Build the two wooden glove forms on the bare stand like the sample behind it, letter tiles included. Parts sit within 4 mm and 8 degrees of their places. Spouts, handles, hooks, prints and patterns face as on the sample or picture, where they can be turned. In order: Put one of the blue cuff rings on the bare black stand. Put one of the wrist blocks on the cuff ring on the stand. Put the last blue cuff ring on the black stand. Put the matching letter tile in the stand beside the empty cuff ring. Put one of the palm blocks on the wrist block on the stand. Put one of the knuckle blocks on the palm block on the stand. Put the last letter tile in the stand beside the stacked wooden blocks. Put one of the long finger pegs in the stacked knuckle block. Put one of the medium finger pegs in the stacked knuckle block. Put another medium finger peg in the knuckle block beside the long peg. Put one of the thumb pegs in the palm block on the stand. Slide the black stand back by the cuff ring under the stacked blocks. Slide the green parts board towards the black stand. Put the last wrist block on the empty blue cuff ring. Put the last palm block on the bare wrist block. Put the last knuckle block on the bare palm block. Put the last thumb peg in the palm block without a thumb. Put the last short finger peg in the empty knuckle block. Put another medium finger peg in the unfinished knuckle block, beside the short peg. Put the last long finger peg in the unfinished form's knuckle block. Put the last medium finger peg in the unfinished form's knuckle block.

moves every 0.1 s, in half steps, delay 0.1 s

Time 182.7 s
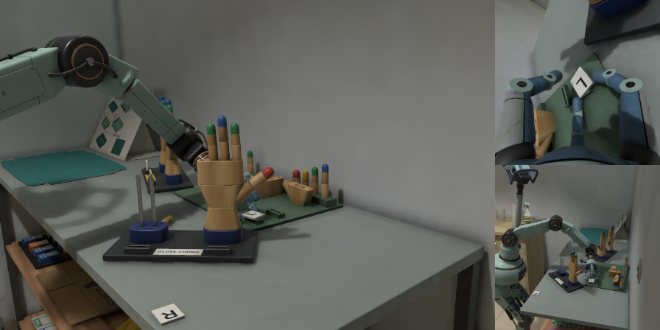C512 R497580500565554446459584535054t500465647i530517647m470517647e412494481

hold
hold
Rt500505500i495497500m505497500
hold
Rt500505500
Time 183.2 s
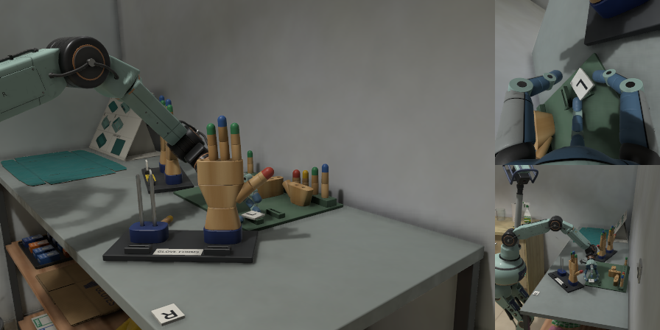C512 R498581500565554446459584535054t500465647i530517647m470517647e412494481

Ri498499499m502499499
Rt500504499i494497498m506497498
hold
Rt500504498i494497498m506497498
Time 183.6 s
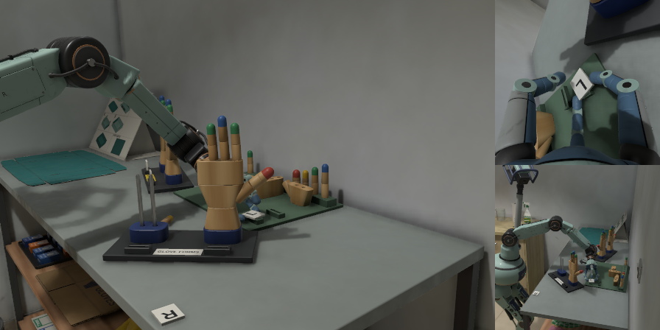C512 R498581500565554446459584535043t500471647i526515646m474515646e412494481

Rt500502499
hold
hold
R500486500
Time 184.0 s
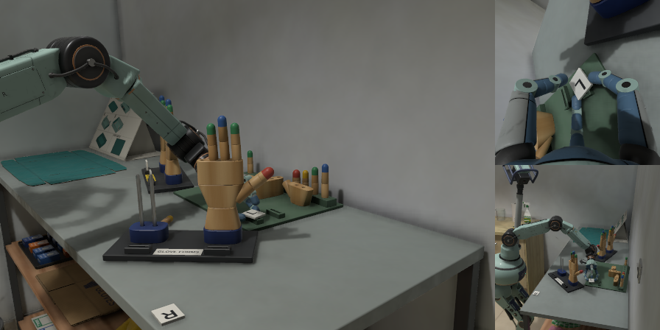C512 R498581500565554446459584535039t500475645i525513646m475513646e412494481

R498470502502502500500
R494456504508502502500
R488446508514502504500
R480428512520504504500
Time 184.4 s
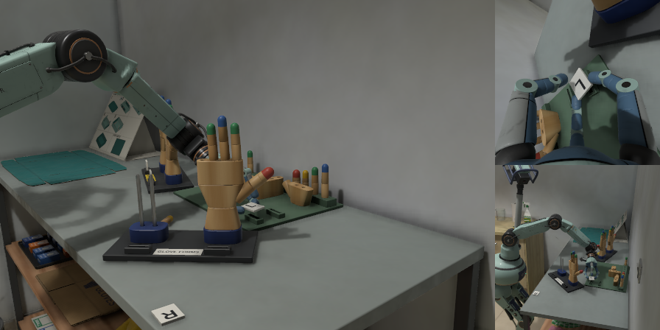C512 R497575500564556447459583538039t500475645i525513646m475513646e411490480

R476414514528506504500
R470410511532508505500
R466414503534510507500
R464420495534510509500
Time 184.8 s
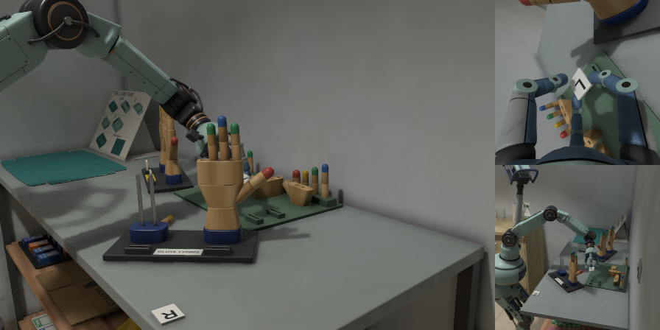C512 R493561503561565455459575552039t500475645i525513646m475513646e405473473

R462428489534510509500
R460440483534510509500
R458448479534512511500
R456454473534512511500
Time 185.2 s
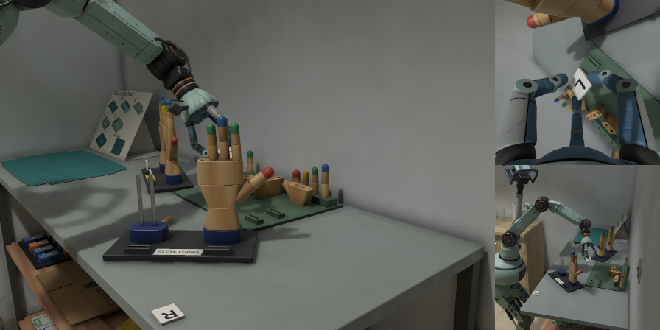C512 R483543502553580472460553574039t500475645i525513646m475513646e397456460

R453460467532512511500
R453466463532514513500
R453472459532514515500
R457478455532512515500
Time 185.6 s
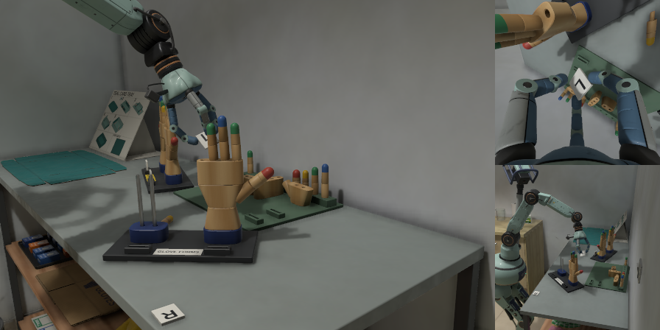C512 R473534495544589489464529589039t500475645i525513646m475513646e387444446

R457484451532512515500
R459490447530514517500
R459494443530514517500
R461500439528514518500
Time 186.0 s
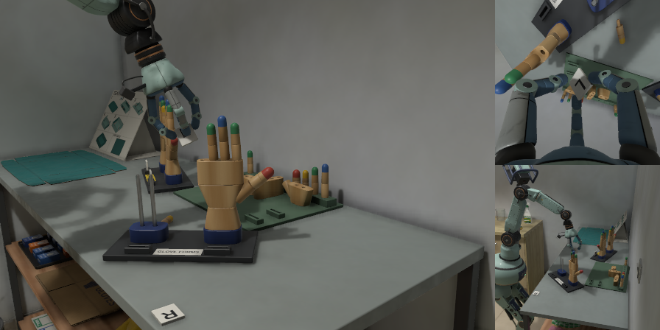C512 R463530485534594508472502596039t500475645i525513646m475513646e377437433

R461504435528514520500
R463510433528514522500
R465516429528514522500
R467522427528514522500
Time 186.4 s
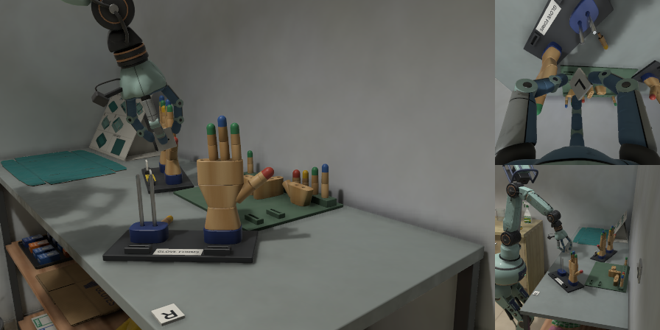C512 R454531471522594526483478596039t500475645i525513646m475513646e367434426

R467530429528512522500
R469546433526512522500
R471564438522512520500
R477582454518508516500
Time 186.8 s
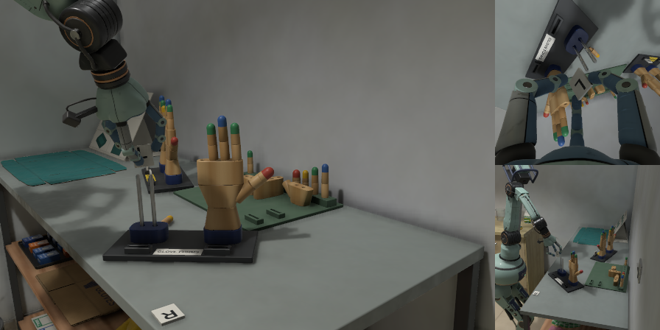C512 R446538456511589544498456590039t500475645i525513646m475513646e367434425

R486594472512506512500
R494600490506504508500
R498596504
R498582508
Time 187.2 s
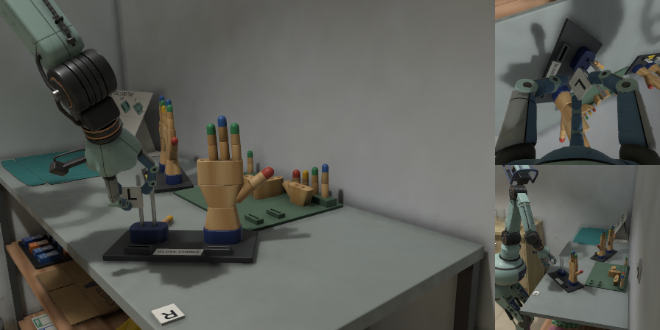C512 R443558449506585553507447584039t500475645i525513646m475513646e384438424

R500564506
R500542504
R500522500
R498508500
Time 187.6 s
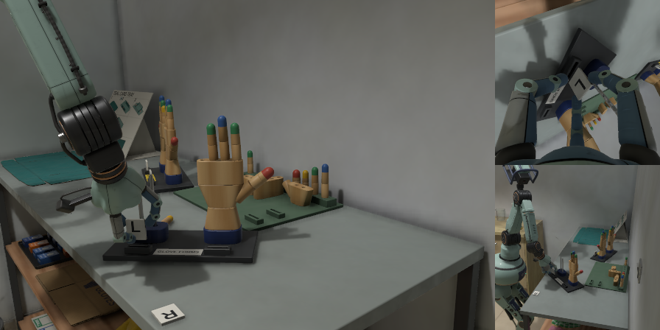C512 R442573451505585553507447584039t500475645i525513646m475513646e397443424

hold
R500500500
hold
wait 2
R500504504
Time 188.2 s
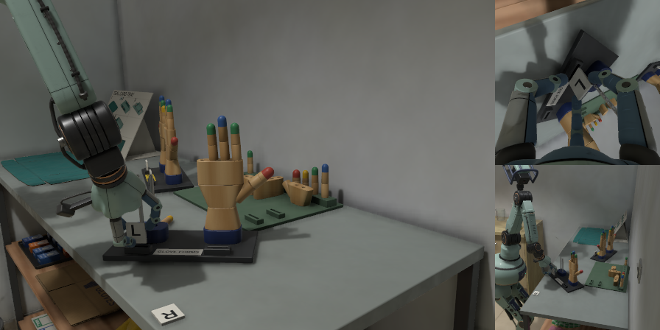C512 R442574450506585553507447584039t500475645i525513646m475513646e398444424

R500510506500502500500
R500512504
R500510502
R500510502
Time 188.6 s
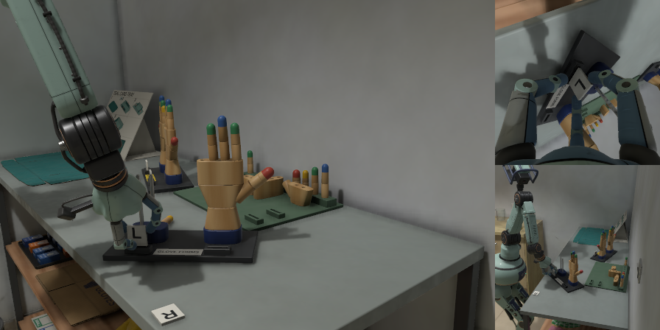C512 R442575451506585553508447584039t500475645i525513646m475513646e399445424

R500508502
R500506500
R500502500
hold
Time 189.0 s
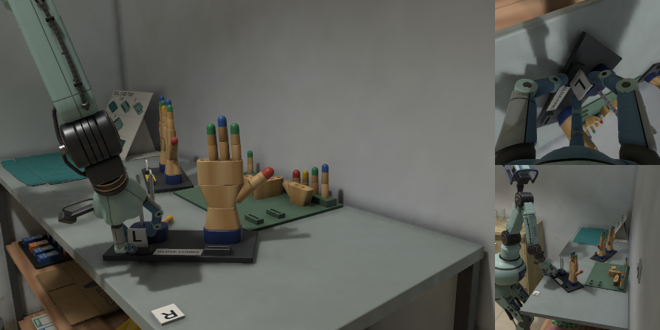C512 R442577451506585553508447584039t500475645i525513646m475513646e401446425

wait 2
R500504500
R500508500
R500510500
R500508500
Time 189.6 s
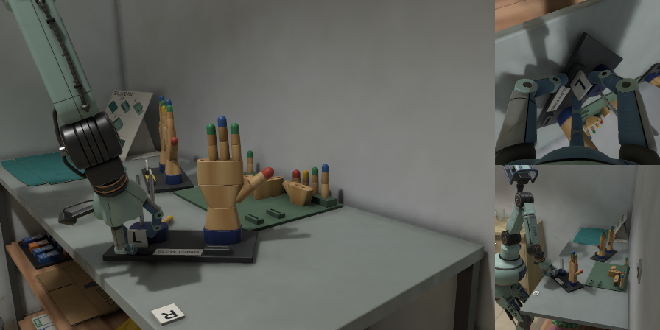C512 R442578452506585553508447584039t500475645i525513646m475513646e401446425

hold
hold
hold
hold
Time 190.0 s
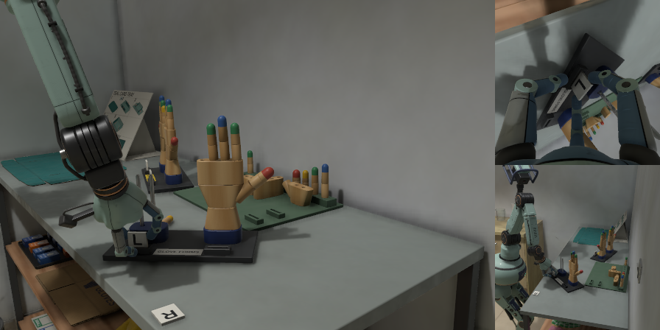C512 R442579452506585553508447584039t500475645i525513646m475513646e402447425

hold
Ri495499499m505499499
Rt500497501i499501500m501501500
Rt500493502i502503501m498503501
Rt500492502i504504501m496504501
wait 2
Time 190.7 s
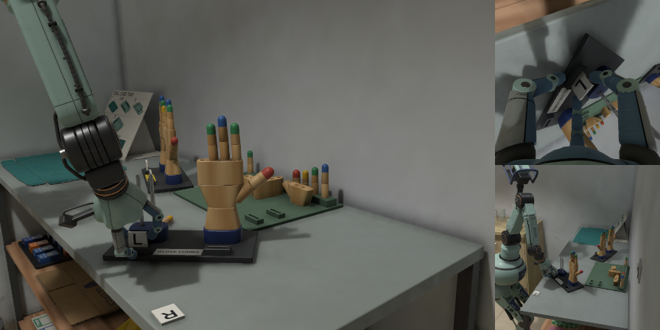C512 R442579452506585553508447584046t500469647i527515647m473515647e402447425

Rt500499500i501501500m499501500
hold
R500492498
R498478494
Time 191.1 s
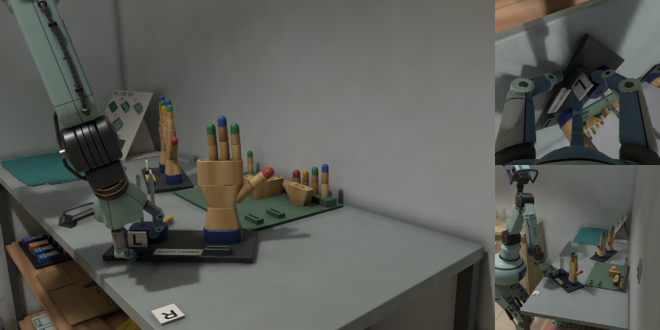C512 R442579452506585553508447584051t500466647i529517647m471517647e402447425

R500468486498500500500
R506464478496502502500
R515466466490506504500
R523476452482510508500
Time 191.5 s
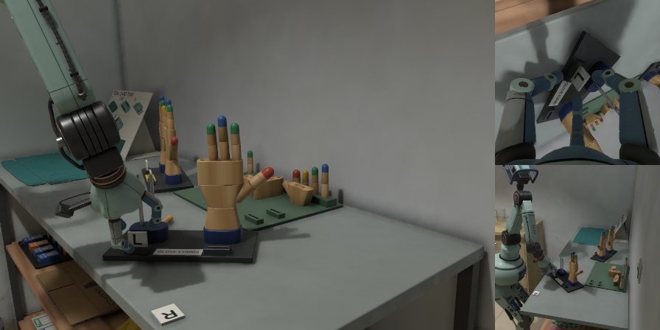C512 R443573449506586551509448585051t500466647i529517647m471517647e397443424

R531484441476514510500
R537486433472516510500
R535486435472514508500
R529488445476512506500
